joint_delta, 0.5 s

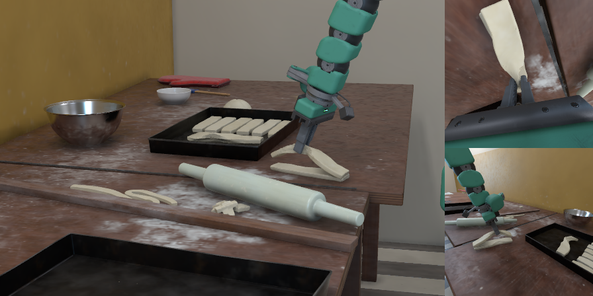R joints -38 7 -5 33 11 2 10, 433 287 64, 33 14 -93, -37 93 1, 10. Torso joints 266. Camera -888 1278 474, 83 -49 -24, -51 -86 -1

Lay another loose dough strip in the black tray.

R491478496504503516503499
